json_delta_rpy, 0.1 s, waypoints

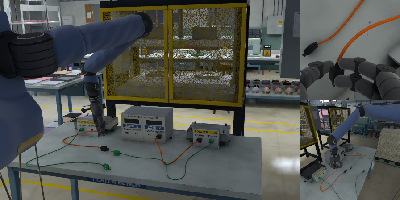R 763 -107 83, 12 -9 -99, 80 60 4, 8, tips 0 -44 174, 15 -11 158, -15 -16 148. Base. Camera -834 -929 700, 92 30 -24, 31 -95 -3

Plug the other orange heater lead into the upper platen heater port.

{"arm": {"position": {"x": 2.2, "y": 9.5, "z": 5.8}, "rotation": {"roll": 4.7, "pitch": -6.8, "yaw": 11.2}, "grip": 0.00, "thumb": {"thumb_x": 0.0, "thumb_y": 19.0, "thumb_z": -4.7}, "index": {"index_x": 0.0, "index_y": -3.1, "index_z": -1.6}, "middle": {"middle_x": 0.0, "middle_y": -7.3, "middle_z": -3.6}}}
